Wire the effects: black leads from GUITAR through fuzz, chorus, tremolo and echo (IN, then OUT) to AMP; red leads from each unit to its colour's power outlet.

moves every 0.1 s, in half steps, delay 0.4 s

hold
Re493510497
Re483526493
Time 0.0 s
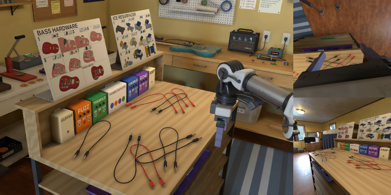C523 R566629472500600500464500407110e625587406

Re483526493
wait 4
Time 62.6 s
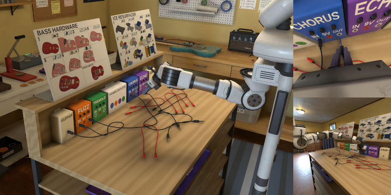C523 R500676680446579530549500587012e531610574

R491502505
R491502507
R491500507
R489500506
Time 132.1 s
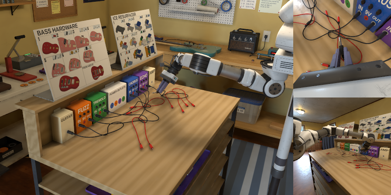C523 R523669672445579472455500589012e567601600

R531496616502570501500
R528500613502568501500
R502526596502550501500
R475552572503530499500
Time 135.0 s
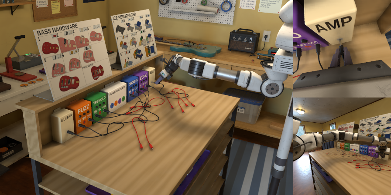C523 R521676727446579530549500587012e569614622

R469500518
R475498514
hold
R484498508
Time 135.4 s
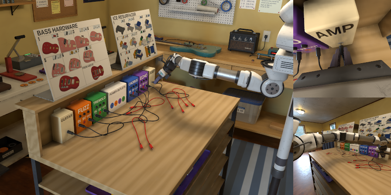C523 R518676728447580529549500587012e570615625

R491498505
R497498501
R501498498
R503498499
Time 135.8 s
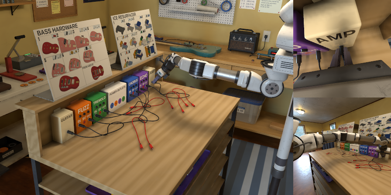C523 R516676729448580529549500587012e571616627

hold
R503498499
hold
hold
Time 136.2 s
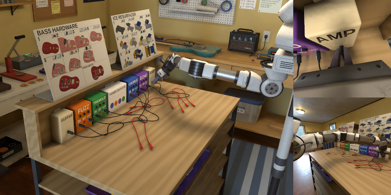C523 R516676729446579530549500587012e570616625

R500500500
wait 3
R501500498500500500510
hold
hold
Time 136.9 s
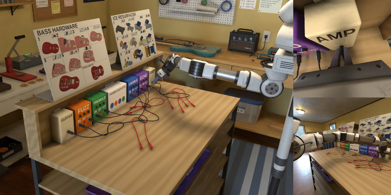C523 R516676729446578530549500587012e570616625

hold
hold
hold
R504494500
R510484496
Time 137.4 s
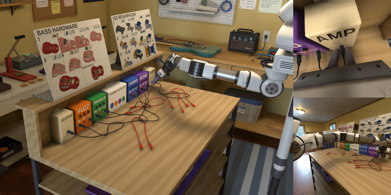C523 R517676729446578530549500587022e570616625

R519466484500498500500
R528444464500494500500
R519438437500486500508
R489460405500474500500
R459484382498462499500
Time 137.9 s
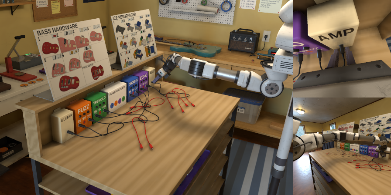C523 R518674728446578530549500587022e570615624

R446498372499458497500
R444502372501456498500
R444502372500456500500
R446502372498456499500
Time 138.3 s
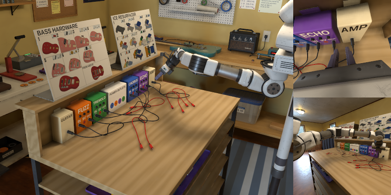C523 R519664713442578523536500593026e568606613

R446502372498458499500
R446500372500458500500e503488450
R446500372500456500500
R447500375500456500500
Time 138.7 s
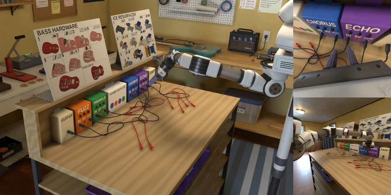C523 R507664686438578504505499600030e567603599

R449502376498458499500
R451508381498460499500
R458520397500466500500
R471530423500474500500
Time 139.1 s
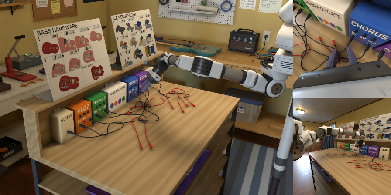C523 R496664658440579484473499596030e567601588

R483530461500486500500
R496526490
R500516500
R500508500
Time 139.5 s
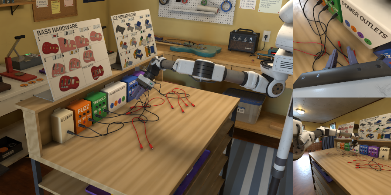C523 R486667634447579468448500585030e567603580

hold
hold
hold
R485502494500496500490
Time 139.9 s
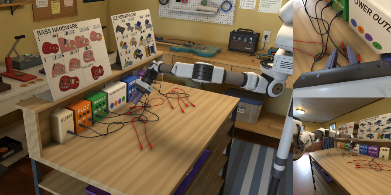C523 R485672631448579466445500583030e567606579

R471504486500492500500
R460508482500492500500
R458510481500492500500
R471518486500494500500
R489528496
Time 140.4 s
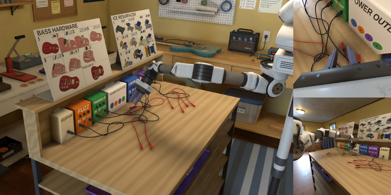C523 R484672631449579466444500583030e567607580

R498530499
R502528501
R507526499
R513524499
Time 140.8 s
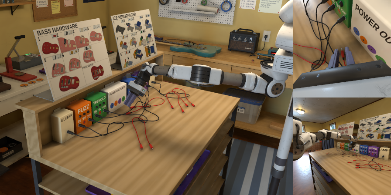C523 R476674627451579463439500579020e565611584

R512520498
R508518501
R504518501
R502516501
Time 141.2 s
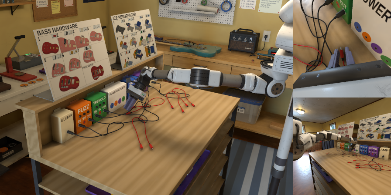C523 R477681627451579463439500580020e565614584

R500510500
R500504500
R500502500498500499480
hold
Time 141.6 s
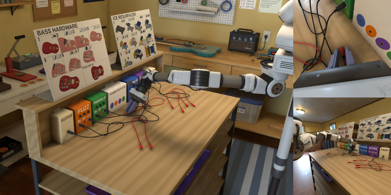C523 R479685627451579463439500579020e565615583

R500502500500500500500
hold
hold
hold
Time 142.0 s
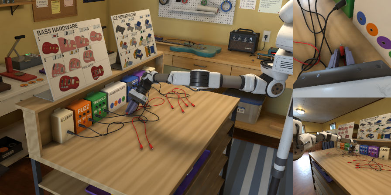C523 R479686627451579462439500580020e565616584

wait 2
R500486500
R498466499
R493434491500510500500
R487414480500522500500
R477430461500542500500
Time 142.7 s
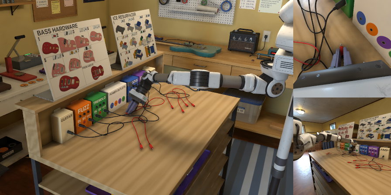C523 R479686627451579462439500580010e565616584

R467462448500558500500
R462486439502566501500
R462492439502568501500
R465496438500568500500
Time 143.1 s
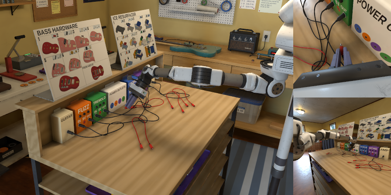C523 R477674625448579466446500584010e566609579

R465496438500568500500
R466494441501566503500
R469496444501562503500
R461520467499548502500
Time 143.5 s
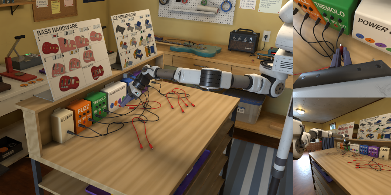C523 R470668613439579493488500599010e573607559

R448550494497532501500
R452552513497518501500
R468528515
R483508510
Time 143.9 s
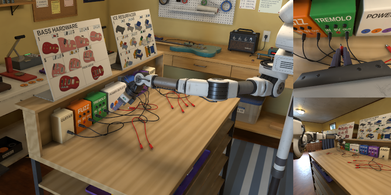C523 R463667601442579522535499594010e577616547

R491502507
R494502504
R495500502
R497500501
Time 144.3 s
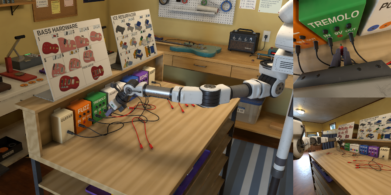C523 R454676601446579531549500587010e572625557

hold
R500500500
hold
hold
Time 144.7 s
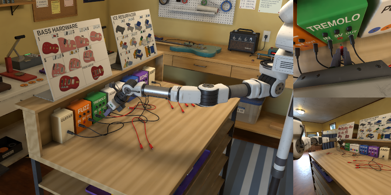C523 R452676602446579530549500587010e571626560

hold
R491500507501500498500
R481500514
R483502515
R488500508
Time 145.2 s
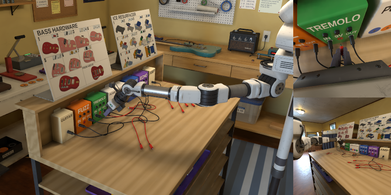C523 R452676602446579530549500587010e571626560

R490500504
R491500507
hold
hold
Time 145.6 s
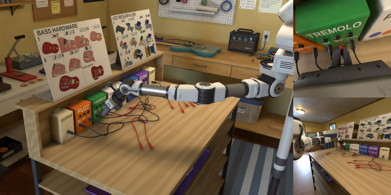C523 R449676604447579530549500587010e569626566

hold
R491500505499500502500
R488500508
R484500508501500503500
R480500511
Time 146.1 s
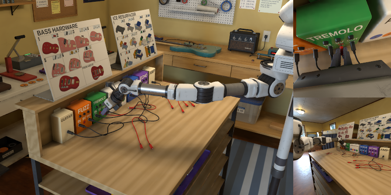C523 R448676605447579530549499587010e568627569

R480500513
R480502513
hold
hold
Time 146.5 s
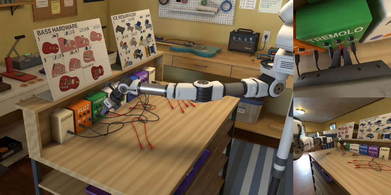C523 R447676605448580530549500587010e567627572

R491500507501498507500
R497500503
R499500502
R502500501
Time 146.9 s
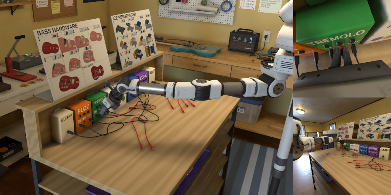C523 R446676606448580530549499587010e566627576

hold
hold
R502500501500500500512
hold
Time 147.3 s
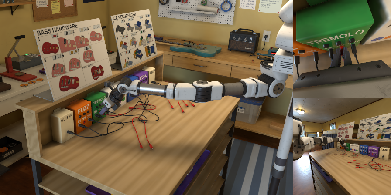C523 R446676606446579530549500587010e567627572

hold
hold
R501498498
R509486495
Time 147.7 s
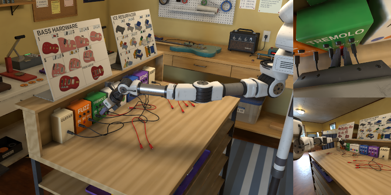C523 R446676606445578530549501587010e567627571

R518470492
R539448494500498500500
R562436508501492498508
R580452541501482498500
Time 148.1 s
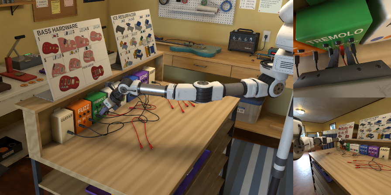C523 R447676606446578530549500587022e567627571

R587480578501476498500
R589498601501472498500
R588502602501470498500
R588502602501470498500
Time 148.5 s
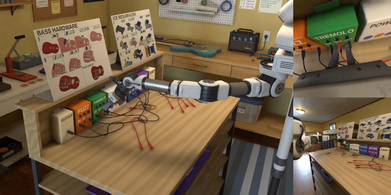C523 R454667605445578528546500589022e572620558

R585504599501470498500
R574516588501474498500
R561526574500478500500
R536532545501486498500
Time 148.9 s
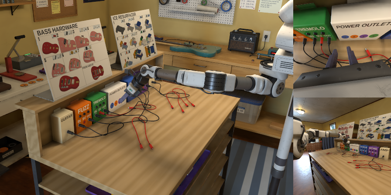C523 R473664624441579517528500596030e575606555

R514530519
R502522501
R500512500500500500500
R500504500
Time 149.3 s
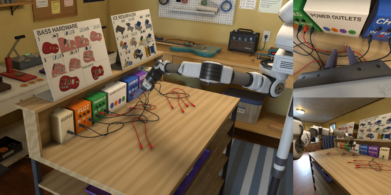C523 R489667643438579506509500600030e572600565

hold
hold
R500500500
hold
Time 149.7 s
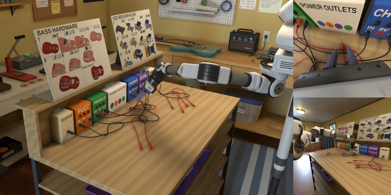C523 R491672645439579504507500600030e571603567

R493500501500500500496
R478502500500502500500
R466504499500504500500
R459508501500504500500
R465514501500504500500
R482522501
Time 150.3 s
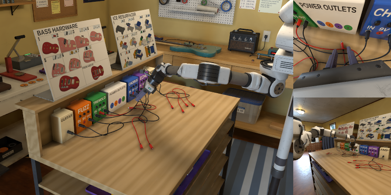C523 R490672645439579504507500600030e571603567

R494528500
R500530500
R500530500
R500528500
